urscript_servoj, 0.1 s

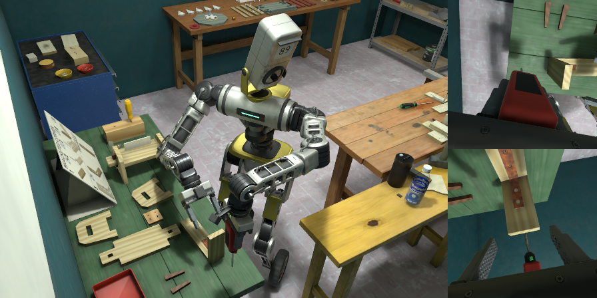R joints 46 16 -39 101 54 -74 171, 515 29 986, 38 67 -64, -87 49 0, 80. L joints 107 20 -106 52 110 -88 -10, 596 161 1055, 6 -6 -100, -65 -76 1, 42. Torso joints 410. Base. Camera 1275 452 1988, -70 -34 -63, -45 90 1
servoj([0.7965, 0.2782, -0.6782, 1.7570, 0.9359, -1.2924, 2.9894]) # right
rq_move(70) # right
servoj([1.8729, 0.3408, -1.8481, 0.9038, 1.9208, -1.5274, -0.1747]) # left
rq_move(158) # left
set_torso([0.410])
set_base([0.000, 0.000, 0.0000])

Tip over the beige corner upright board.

servoj([0.7589, 0.1928, -0.6451, 1.6911, 0.8690, -1.2953, 2.9303]) # right
rq_move(74) # right
servoj([1.8757, 0.3413, -1.8474, 0.9061, 1.9211, -1.5289, -0.1730]) # left
rq_move(181) # left
set_base([0.000, 0.000, 0.0001])
